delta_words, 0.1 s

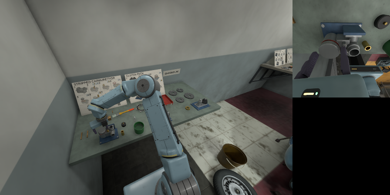R -282 571 421, 0 100 1, 81 0 58, 62. Camera 1469, 0 60 80, 100 0 0

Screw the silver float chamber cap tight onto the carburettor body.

R left 5 near 1 ccw 6
